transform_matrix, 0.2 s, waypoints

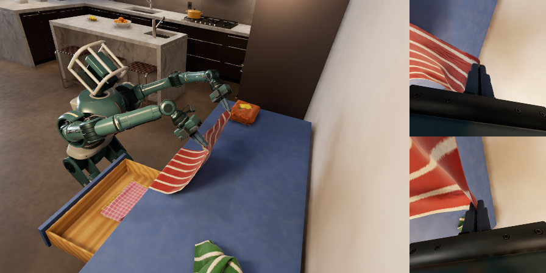R 698 -169 1165, 76 9 -64, 65 -1 76, 2. L 699 169 1164, 67 -46 -58, 65 0 76, 2. Base. Camera 938 -928 1761, -25 78 -57, 93 37 10
right matrix: -0.061 0.648 0.760 0.698 0.996 -0.007 0.086 -0.169 0.061 0.762 -0.645 1.165; gripper: 0.002
left matrix: 0.355 0.650 0.672 0.699 0.885 -0.003 -0.465 0.169 -0.300 0.760 -0.577 1.164; gripper: 0.002
base: 0.000 0.000 0.000

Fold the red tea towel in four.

right matrix: -0.062 0.641 0.765 0.699 0.996 -0.009 0.088 -0.172 0.064 0.767 -0.638 1.175; gripper: 0.000
left matrix: 0.361 0.635 0.683 0.700 0.885 -0.001 -0.466 0.167 -0.295 0.772 -0.563 1.173; gripper: 0.000
